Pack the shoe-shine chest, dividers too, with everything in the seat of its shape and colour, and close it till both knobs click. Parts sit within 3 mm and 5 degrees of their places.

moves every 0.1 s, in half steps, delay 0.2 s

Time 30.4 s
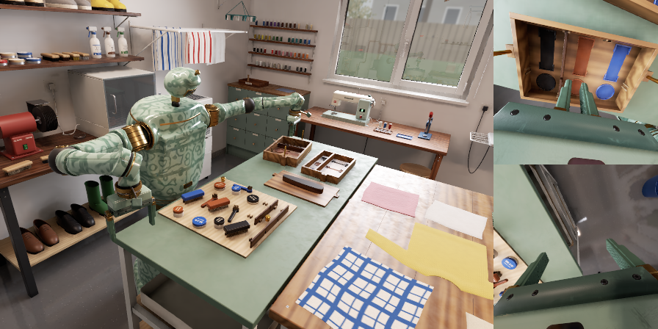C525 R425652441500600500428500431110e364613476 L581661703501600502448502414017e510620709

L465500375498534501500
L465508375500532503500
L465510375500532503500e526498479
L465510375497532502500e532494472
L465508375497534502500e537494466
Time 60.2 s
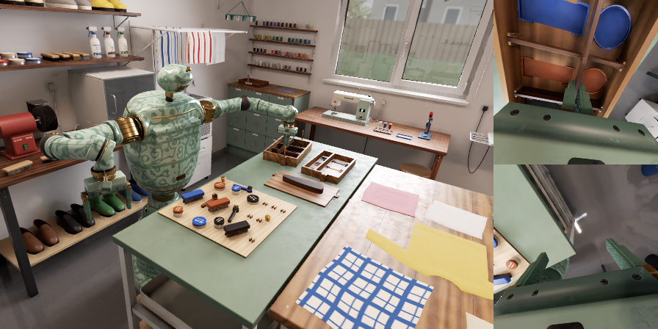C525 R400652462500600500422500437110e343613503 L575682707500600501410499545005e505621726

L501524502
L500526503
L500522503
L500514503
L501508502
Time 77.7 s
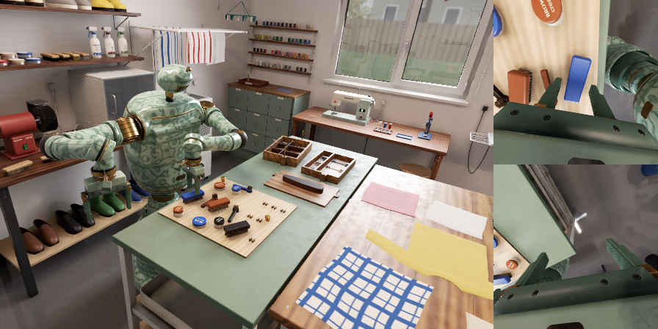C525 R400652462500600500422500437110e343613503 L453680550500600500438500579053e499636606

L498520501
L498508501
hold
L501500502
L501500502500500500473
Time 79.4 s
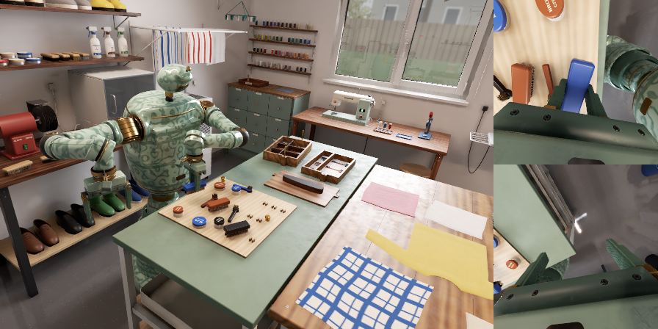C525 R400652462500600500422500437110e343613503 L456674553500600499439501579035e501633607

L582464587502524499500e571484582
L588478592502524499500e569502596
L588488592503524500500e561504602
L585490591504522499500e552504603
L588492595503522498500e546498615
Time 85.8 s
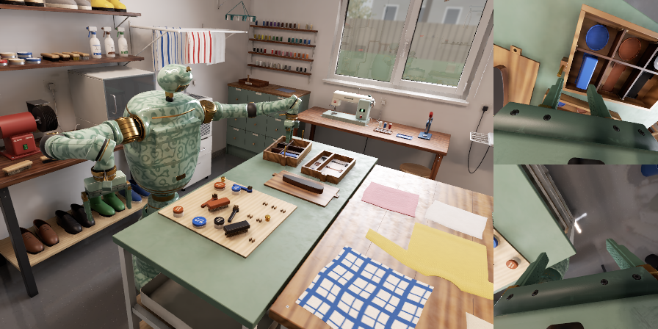C525 R400652462500600500422500437110e343613503 L568657665500600501536499593045e518627710

L428514396498478501500
L428516396498478501500
L428514396498478501500
L429514398498478501500
L430516395500478503500
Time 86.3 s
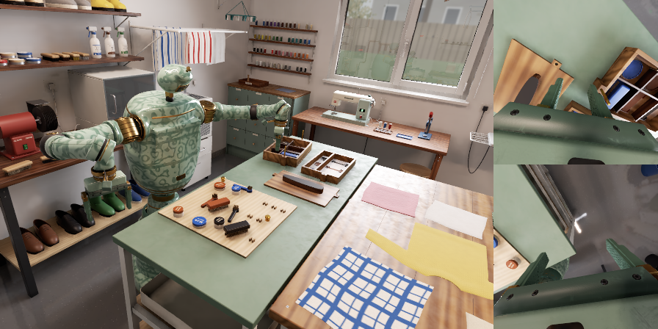C525 R400652462500600500422500437110e343613503 L552660640500600501518499598048e522628703

L431514397500478503500
L429514398498478501503
L429514398498478501500
L429514398498478501500
L431512400498478501500e505506400
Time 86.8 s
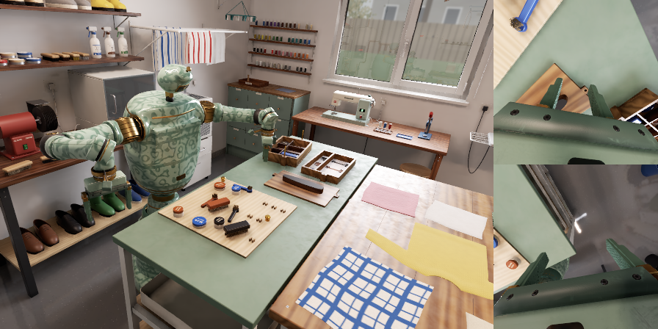C525 R400652462500600500422500437110e343613503 L533664611500600501497499600051e529628683

L431512397497478500500
L429514398498478501500
L429514398498478501500
L430514395497478500500
L429514398497478500500e465508397
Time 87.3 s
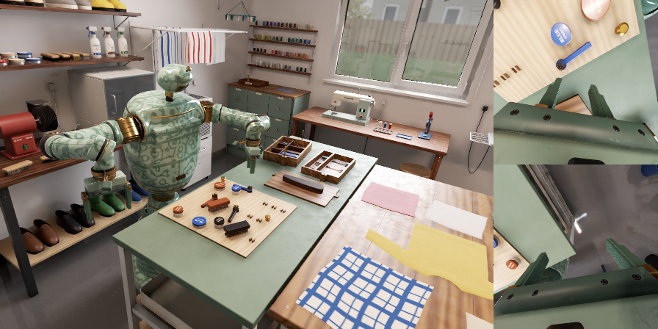C525 R400652462500600500422500437110e343613503 L512668581500600501474499596051e529628649

L429514398498478501500
L431514397498478501503
L430512395497478500500
L431514400496478501500
L439516411496482501500
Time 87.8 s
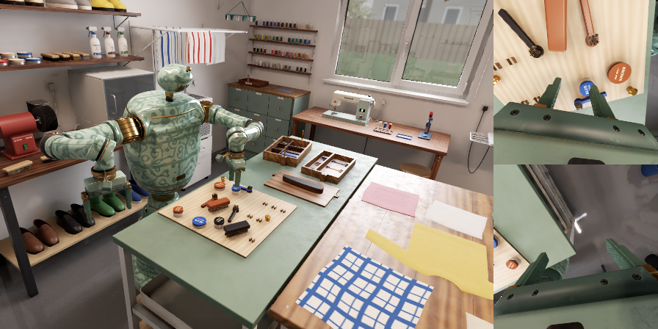C525 R400652462500600500422500437110e343613503 L496672556500600502456498590054e519627626

L450516427497486500500
L466518453498490501500
L483518476498494501500
L493512490
L498504497497500500500
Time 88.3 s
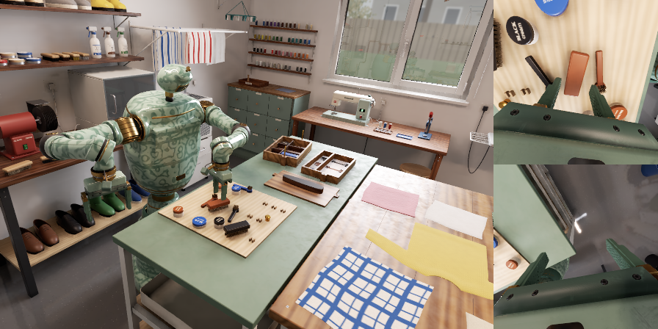C525 R400652462500600500422500437110e343613503 L482677537500600501444499583054e501628606

hold
hold
hold
L500508500
L498520501
L498532501
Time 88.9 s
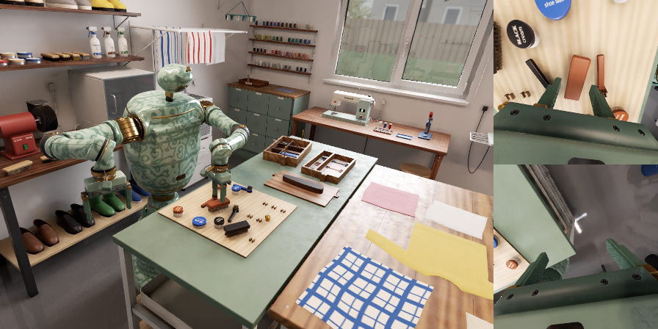C525 R400652462500600500422500437110e343613503 L482677536500600500444500583054e501629606

L500538500
L500532500
L498520501
L500508503
hold
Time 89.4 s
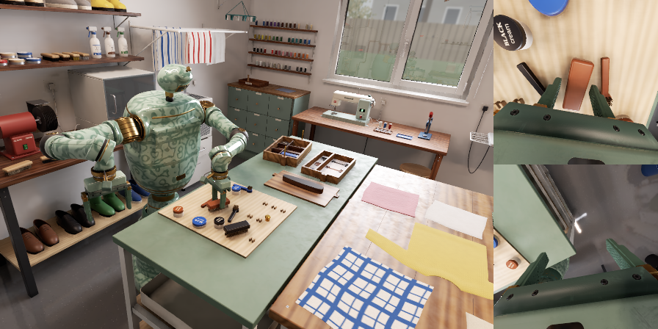C525 R400652462500600500422500437110e343613503 L482686536500600500444500583054e500634606

hold
L500500500500500500472
hold
hold
hold
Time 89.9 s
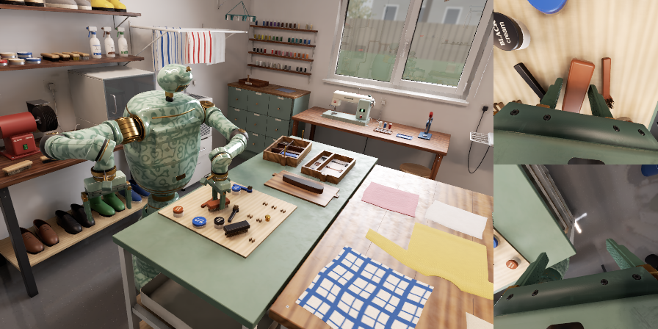C525 R400652462500600500422500437110e343613503 L482687536500600500444500583035e500635606

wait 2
L498486501
L501470504
L508446514499498498500
L518430529500496500500
L535432556501480502500
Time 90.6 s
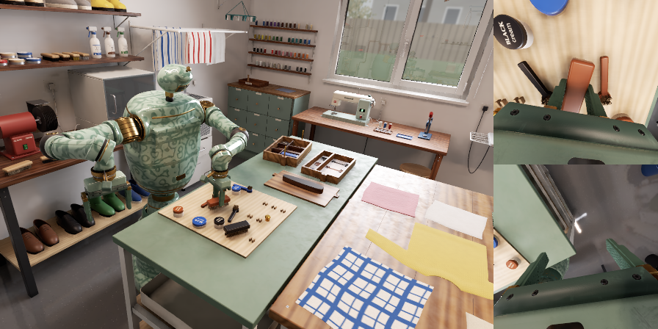C525 R400652462500600500422500437110e343613503 L482682537500600500443500582035e501633607

L551442582501464502500e571462572
L564462599501460502500e576472588
L567478607503462500500e570478598
L567486607503462500500
L568486609503460500500
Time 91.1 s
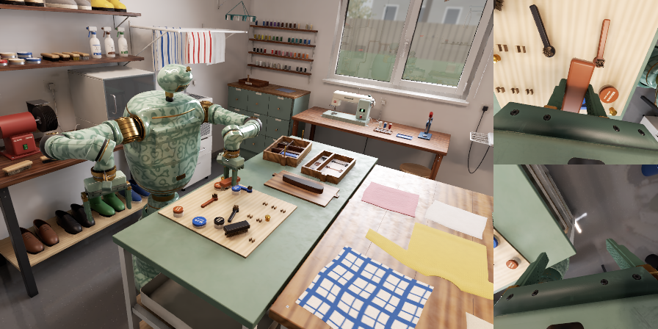C525 R400652462500600500422500437110e343613503 L497668559500600499422501563035e520622627

L569486610501460502500
L568488609501460502500
L568488609503460500500
L568488609503462500500
L568488609501462502500
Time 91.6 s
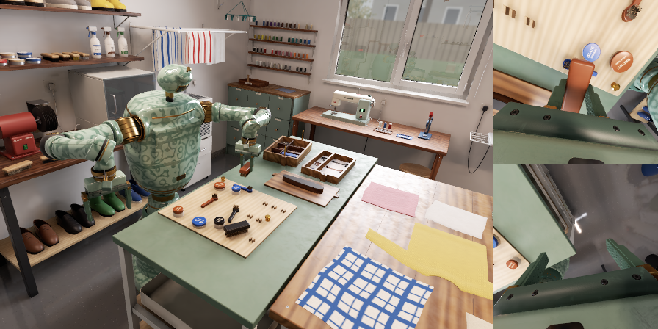C525 R400652462500600500422500437110e343613503 L515664587500600499405501531035e531617659

L568488609500460500500e493500613
L569486606502460499500
L569488606503460500500
L569488606501462502500
L568488609500462500500
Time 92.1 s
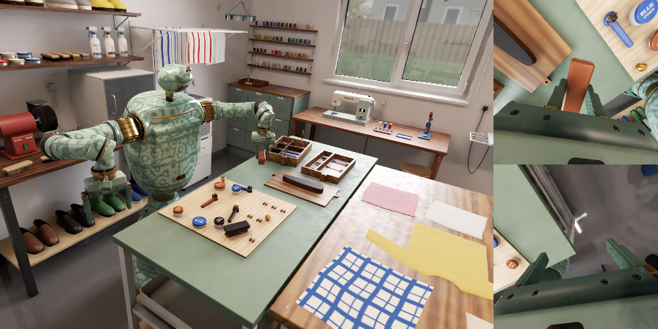C525 R400652462500600500422500437110e343613503 L534661616500600499400500495035e528616688

L568488609502460499500
L570488608502460499500
L570486608500460500500
L570486608500460500500
L569488606502462499500
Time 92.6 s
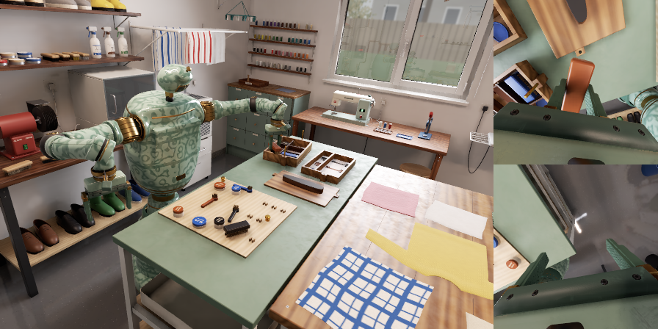C525 R400652462500600500422500437110e342613503 L553658645500600499409500459035e519617709

L569488606502462499500
L568486609500460500500
L568488609500462500500
L570494608502460499500
L567504604502460499500
